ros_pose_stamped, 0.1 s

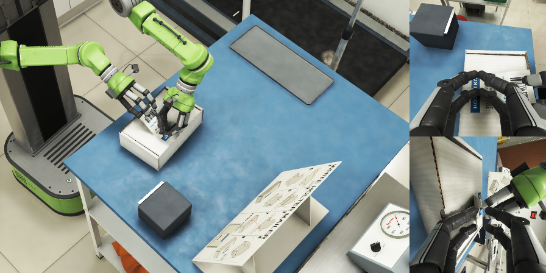R 489 5 115, 91 4 -42, 42 2 91, 13, tips 19 -8 147, 18 21 146, -18 21 147, -18 -9 148. L 578 -3 101, 3 -57 -82, -100 -5 0, 0, tips 19 7 146, 18 -6 146, -18 -5 145, -18 8 145. Base. Camera 1182 -739 1581, -29 45 -84, 78 62 7
right_pose: {position: {x: 0.4893, y: 0.0048, z: 0.1153}, orientation: {x: 0.582, y: 0.610, z: 0.389, w: 0.371}}
right_gripper: {position: 0.0128}
right_thumb: {thumb_x: 0.0187, thumb_y: -0.0077, thumb_z: 0.1474}
right_index: {index_x: 0.0184, index_y: 0.0210, index_z: 0.1456}
right_middle: {middle_x: -0.0184, middle_y: 0.0210, middle_z: 0.1466}
right_ring: {ring_x: -0.0184, ring_y: -0.0090, ring_z: 0.1480}
left_pose: {position: {x: 0.5777, y: -0.0033, z: 0.1012}, orientation: {x: 0.689, y: -0.659, z: 0.219, w: 0.206}}
left_gripper: {position: 0.0000}
left_thumb: {thumb_x: 0.0186, thumb_y: 0.0065, thumb_z: 0.1458}
left_index: {index_x: 0.0184, index_y: -0.0065, index_z: 0.1463}
left_middle: {middle_x: -0.0184, middle_y: -0.0046, middle_z: 0.1448}
left_ring: {ring_x: -0.0184, ring_y: 0.0084, ring_z: 0.1452}
base: {forward: 0.0000, left: 0.0000, turn_left: 0.000}

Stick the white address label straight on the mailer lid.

right_pose: {position: {x: 0.4839, y: 0.0054, z: 0.1157}, orientation: {x: 0.582, y: 0.610, z: 0.389, w: 0.371}}
right_gripper: {position: 0.0107}
right_thumb: {thumb_x: 0.0185, thumb_y: -0.0040, thumb_z: 0.1462}
right_index: {index_x: 0.0184, index_y: 0.0217, index_z: 0.1456}
right_middle: {middle_x: -0.0184, middle_y: 0.0227, middle_z: 0.1466}
right_ring: {ring_x: -0.0184, ring_y: -0.0049, ring_z: 0.1458}
left_pose: {position: {x: 0.5756, y: -0.0025, z: 0.0899}, orientation: {x: 0.689, y: -0.660, z: 0.218, w: 0.208}}
left_thumb: {thumb_x: 0.0185, thumb_y: 0.0041, thumb_z: 0.1449}
left_index: {index_x: 0.0184, index_y: -0.0024, index_z: 0.1446}
left_middle: {middle_x: -0.0184, middle_y: -0.0031, middle_z: 0.1440}
left_ring: {ring_x: -0.0184, ring_y: 0.0025, ring_z: 0.1447}
base: {forward: 0.0000, left: -0.0001, turn_left: 0.000}
